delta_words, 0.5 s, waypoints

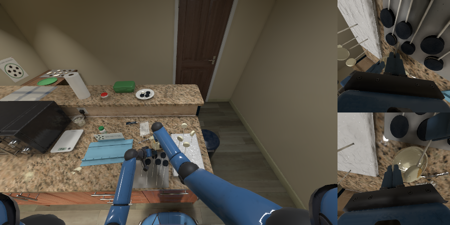R -50 779 492, 10 98 20, -93 16 -32, 5. L -102 783 393, 50 74 45, -84 53 5, 3. Base. Camera 1775, 0 69 72, 100 0 0

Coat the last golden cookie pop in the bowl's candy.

R up 1 tipaway 0 close 5 L right 13 up 21 away 2 tipnear 13 ccw 12 tipright 41 open 3 B500500500
